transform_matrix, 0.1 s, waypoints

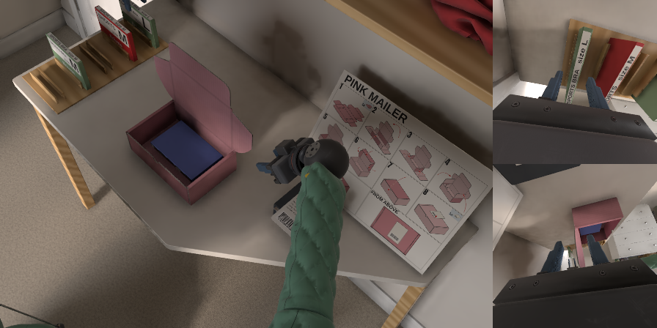R 842 -202 174, -5 71 -71, -100 -7 0, 45. L 939 512 134, 0 0 -100, -100 -5 0, 45. Base. Camera 347 -704 1185, 36 43 -82, 76 -65 0
right matrix: 0.048 -0.998 -0.047 0.842 -0.706 -0.067 0.705 -0.202 -0.707 0.000 -0.707 0.174; gripper: 0.045
left matrix: 0.051 -0.999 -0.001 0.939 -0.999 -0.051 0.001 0.512 -0.001 0.001 -1.000 0.134; gripper: 0.045
base: 0.000 0.000 0.000

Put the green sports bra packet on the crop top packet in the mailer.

right matrix: 0.051 -0.998 -0.046 0.842 -0.705 -0.069 0.706 -0.202 -0.707 -0.004 -0.707 0.175
left matrix: 0.051 -0.999 0.000 0.939 -0.999 -0.051 -0.006 0.512 0.006 0.000 -1.000 0.105
